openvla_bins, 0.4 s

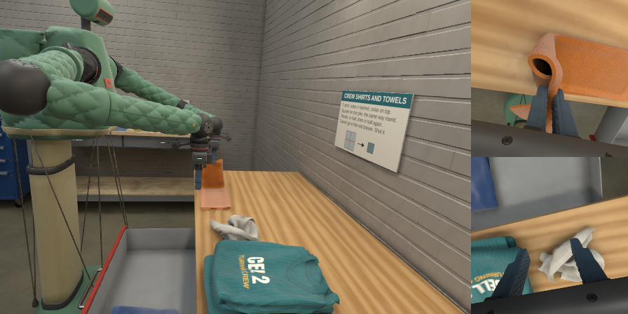R -135 94 1021, -7 97 25, -15 -25 96, 55. L -123 27 1589, -5 99 13, 15 14 -98, 9. Base. Camera 1387, 7 -97 -24

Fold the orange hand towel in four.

128 128 128 128 128 128 127 135 130 82 151 128 132 11 128 128 128
